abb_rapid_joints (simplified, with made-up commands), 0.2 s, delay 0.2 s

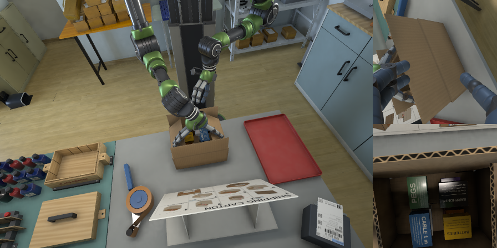R joints -29 7 84 35 -70 93, 499 65 911, 27 3 -96, 25 -97 4, 126, tips 0 -103 127, 12 102 128, -12 102 129. L joints -44 -34 128 -2 -89 19, 300 61 970, 64 -30 -71, -64 30 -71, 73, tips 0 46 146, 12 -44 147, -12 -44 147. Torso joints 782. Base. Camera 925 136 1611, -59 -15 -79, -11 99 -11
T_ROB_R: MoveAbsJ [-29.2,7.4,84.2,35.2,-70.4,92.7], v10, fine, tool0;
T_ROB_R: g_MoveTo 126.1;
T_ROB_R: Set_thumb [0.0,-103.2,126.7];
T_ROB_R: Set_index [11.5,102.5,128.4];
T_ROB_R: Set_middle [-11.5,101.5,129.1];
T_ROB_L: MoveAbsJ [-43.7,-33.8,128.0,-1.7,-89.4,18.7], v10, fine, tool0;
T_ROB_L: g_MoveTo 72.8;
T_ROB_L: Set_thumb [0.0,45.8,145.7];
T_ROB_L: Set_index [11.5,-44.0,146.8];
T_ROB_L: Set_middle [-11.5,-44.2,146.6];
Set_torso [781.6];
Set_base [0.0,0.0,0.0];

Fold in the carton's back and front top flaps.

T_ROB_R: MoveAbsJ [-29.1,8.0,78.0,36.6,-65.9,89.1], v150, fine, tool0;
T_ROB_R: Set_thumb [0.0,-102.5,127.0];
T_ROB_R: Set_index [11.5,101.9,127.9];
T_ROB_R: Set_middle [-11.5,102.7,128.1];
T_ROB_L: MoveAbsJ [-41.9,-31.0,123.0,-1.3,-87.2,16.6], v100, fine, tool0;
T_ROB_L: g_MoveTo 73.2;
T_ROB_L: Set_thumb [0.0,46.1,145.7];
T_ROB_L: Set_index [11.5,-44.3,146.8];
T_ROB_L: Set_middle [-11.5,-44.5,146.6];
Set_base [0.0,0.1,0.0];
